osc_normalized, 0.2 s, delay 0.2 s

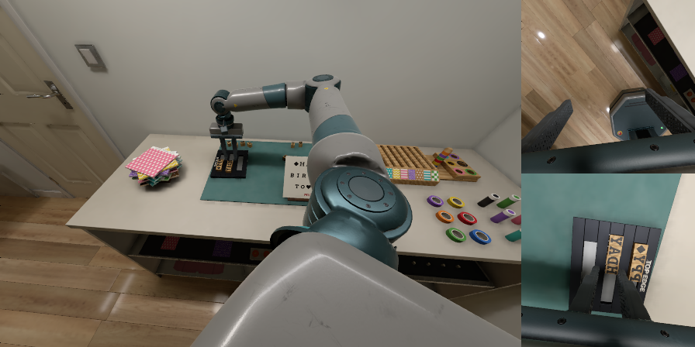R 571 -498 58, 0 0 -100, 84 55 0, 32. L 579 219 262, 0 0 -100, 0 -100 0, 128. Base. Head -55 46. Camera 102 -67 589, 40 -57 -72, -82 -57 0

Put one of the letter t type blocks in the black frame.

[-0.273, -0.170, 0.008, -0.002, -0.002, -0.168, 0.50, -0.002, -0.003, 0.002, 0.000, 0.000, 0.000, -1.00, 0.000, 0.000, 0.000, 0.000, 0.000]
